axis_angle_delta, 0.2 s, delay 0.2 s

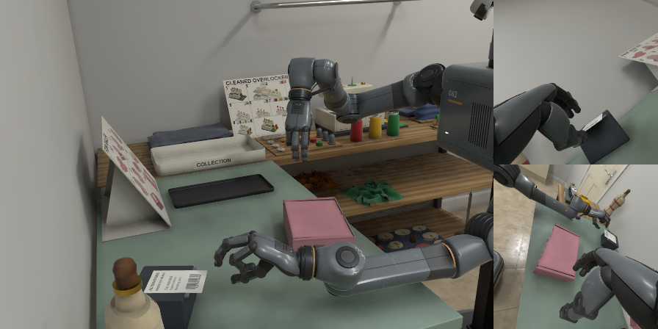R 527 -147 200, -8 -17 -98, 47 86 -18, 70, tips 16 3 124, 28 90 124, 6 90 125, -13 40 66. L 806 246 105, 82 -21 -53, -51 14 -85, 35, tips 17 -21 123, 26 -72 125, 6 -72 125, -13 -40 67. Base. Camera 888 986 581, -16 -93 -33, -98 19 -5

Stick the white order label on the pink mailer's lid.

right position: 0.0 0.0 0.0; gripper: 7.0; thumb: 0.0 0.0 0.0; index: 0.0 0.0 0.0; middle: 0.0 0.0 0.0; ring: 0.0 0.0 0.0
left position: 4.1 -0.6 -2.6; rotation: 0.11 0.69 0.71 0.5; gripper: 2.2; thumb: 0.0 -0.7 0.0; index: 0.0 0.7 0.0; middle: 0.0 0.8 0.0; ring: 0.0 0.0 0.0
base: 0.0 0.0 0.0
